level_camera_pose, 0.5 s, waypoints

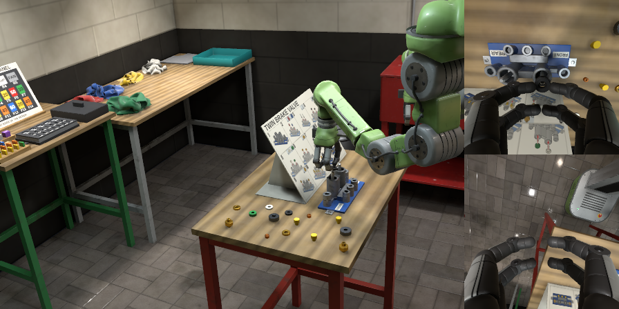R 618 755 1830, 0 100 0, -23 0 -97, 16, tips 19 -16 131, 18 16 131, -18 16 131, -18 -17 131. L 250 764 1529, 0 100 0, -50 0 -87, 17, tips 18 18 131, 18 -16 131, -18 -8 128, -18 8 127. Base. Camera 882, -4 41 91, 100 9 0
R654689707500600500477500403016t500500500i500500500m500500500r500500500 L562691632500600500450500413017t500500500i500500500m500500500r500500500 B500500500

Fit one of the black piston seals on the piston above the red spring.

R655689707500600500477500403017m500501500 L562698632500600500450500413003t500496497i500506497
